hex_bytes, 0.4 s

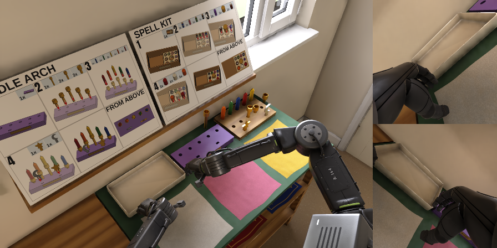R 30 972 654, 1 100 0, -65 1 76, 50, tips 13 9 104, 18 72 105, 3 71 105, -10 70 102, -23 71 92. L -123 1039 540, 0 100 0, 64 0 -76, 45, tips 13 -10 105, 18 -68 105, 4 -67 105, -10 -67 102, -23 -68 92. Base. Camera 1091, 0 72 70, 100 0 0

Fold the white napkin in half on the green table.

852857A178008008008D080082C8027FF7DC8028017E28018017EC8008017E58017FA7F08AB8008008009B28007907FF7FF8387FE80182C7FE800800800800800800800800800
